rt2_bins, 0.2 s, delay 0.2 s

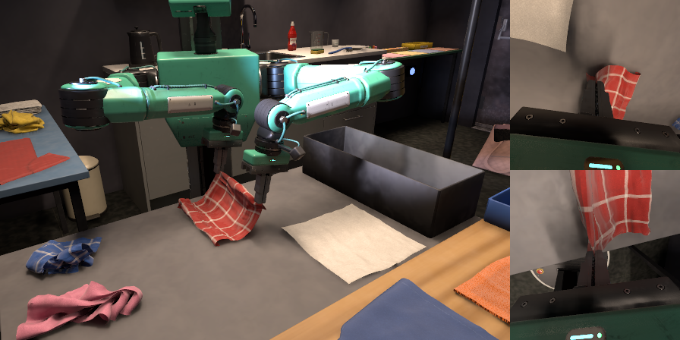R 336 -14 94, 5 -17 -98, 35 -92 18, 2. L 548 60 94, 7 -18 -98, 34 -92 19, 2. Base. Camera 1364 -139 534, -90 20 -40, 23 97 -2

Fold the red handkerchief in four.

0 123 142 119 124 127 128 255 123 142 119 123 125 128 255 128 128 128
